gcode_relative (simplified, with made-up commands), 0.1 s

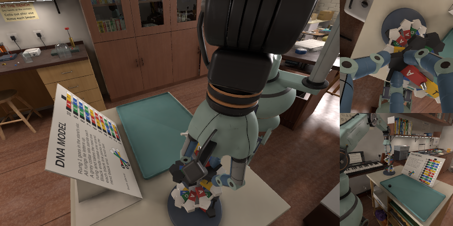R 593 200 256, 3 -5 -100, -26 -97 4, 19, tips 0 -17 147, 16 10 147, -15 9 146. Base. Camera 754 290 520, -51 -62 -60, -75 66 -5

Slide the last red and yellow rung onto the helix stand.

G91 G1 X-0.2 Y-0.1 Z0.6 A0.0 B0.0 C0.0 S20.8
M100 (thumb) 0.0 -3.2 0.6
M100 (index) 4.2 2.1 1.1
M100 (middle) -3.2 1.6 0.6
